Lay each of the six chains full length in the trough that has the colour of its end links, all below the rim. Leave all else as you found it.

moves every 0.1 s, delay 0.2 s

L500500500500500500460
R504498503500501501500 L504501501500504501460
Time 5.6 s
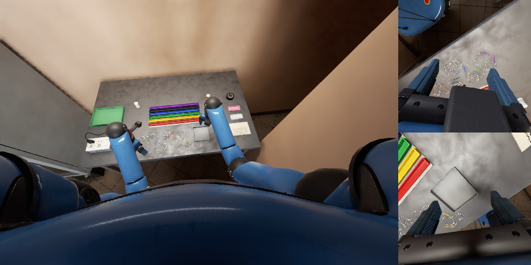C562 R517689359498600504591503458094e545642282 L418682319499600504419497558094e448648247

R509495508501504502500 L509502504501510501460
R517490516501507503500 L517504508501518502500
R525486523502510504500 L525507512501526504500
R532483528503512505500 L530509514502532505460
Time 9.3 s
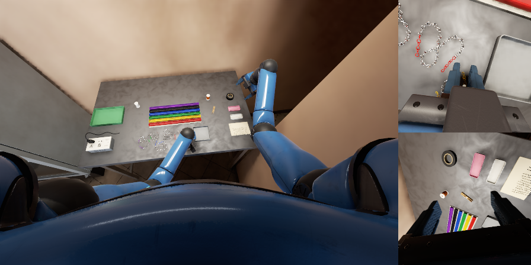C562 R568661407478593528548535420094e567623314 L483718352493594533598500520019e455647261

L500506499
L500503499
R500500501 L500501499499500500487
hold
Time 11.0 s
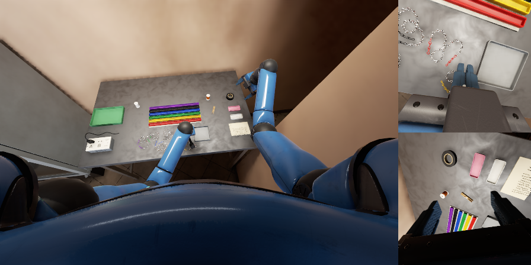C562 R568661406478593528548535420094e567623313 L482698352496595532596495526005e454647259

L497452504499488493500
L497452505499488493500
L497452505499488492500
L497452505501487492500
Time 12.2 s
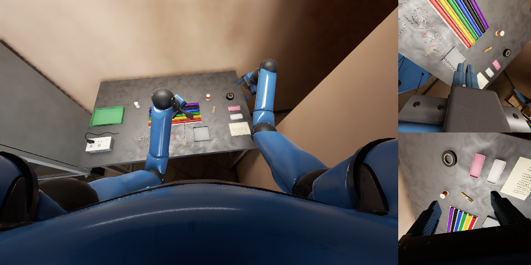C562 R568661406478593528548535420094e567623313 L479642356514589544562457566005e456644273

L499492499501489494500
L499493499500489494500
L499494499500489493500
L499496498499489493500
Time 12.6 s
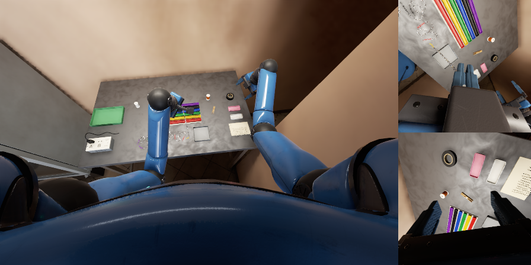C562 R568661406478593528548535420094e567623313 L479638356515586548545451575005e455644273

L499497498499489494500
L500496498499489494500
L500496499499489493500
L501496502499490493500
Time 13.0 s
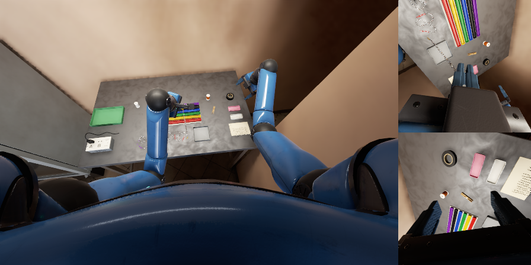C562 R568661406478593528548535420094e567623313 L478636355516585549526448581005e455644273

L503496505499490494500
L505492509499490494500
L506488513500490493500
L508486516500490493500
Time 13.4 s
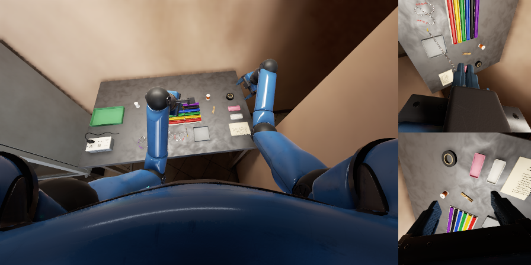C562 R568661406478593528548535420094e567623313 L480634357516585551508448585005e456643276

L509487519500490493500
L511490524498491494500
L513495528495492496500
L514498531493494498500
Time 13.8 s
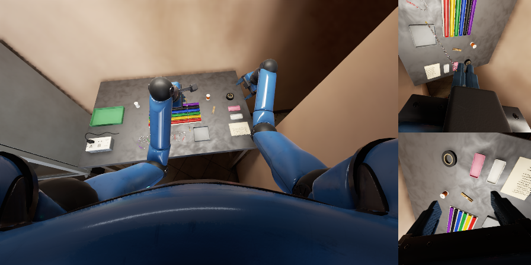C562 R568661406478593528548535420094e567623313 L483629366517584552489449585005e459639285

L514499533493497500500
L514499533493499501500
L513499530493500502500
L512499526493501503500
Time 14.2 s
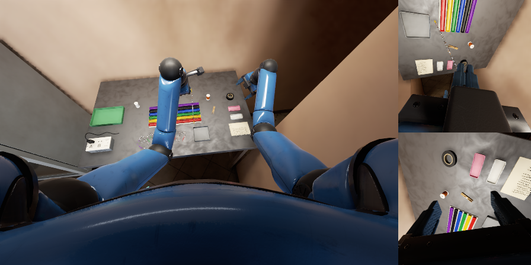C562 R568661406478593528548535420094e567623313 L490628380515589543484459590005e464630298

L510499521493501503500
L508501517493500503500
L506505514493500502500
L505508511
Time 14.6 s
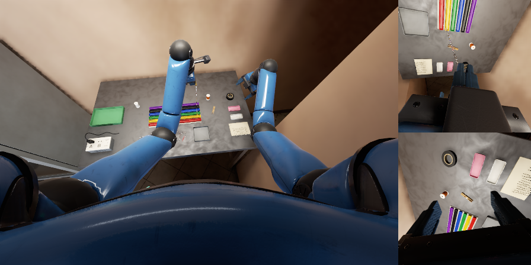C562 R568661406478593528548535420094e567623313 L494628390511594533485469594005e468620309

L503508509
L501505504
L500501500
hold
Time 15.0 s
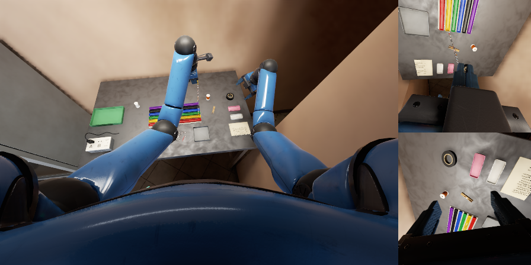C562 R568662406478593528548535420094e567623313 L496632394510595529486472595005e469617312

hold
hold
hold
hold
